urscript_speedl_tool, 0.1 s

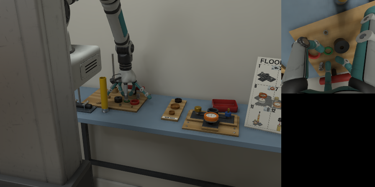R -80 564 1315, 0 100 0, 0 0 100, 41, tips 0 -29 133, 113 -36 129, 17 23 132, -17 23 133, -113 -37 129. Base. Camera 1356, -1 38 92, 100 2 0

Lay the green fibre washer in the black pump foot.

speedl(in_tool([-0.001, 0.002, 0.053, 0.00, 0.00, 0.00]), a=5)
rq_move(188)
set_thumb([0.000, 0.000, 0.000])
set_index([0.000, 0.000, 0.000])
set_middle([0.000, 0.000, 0.000])
set_ring([0.000, 0.000, 0.000])
set_little([0.000, 0.000, 0.000])
set_base([0.000, 0.000, 0.00])
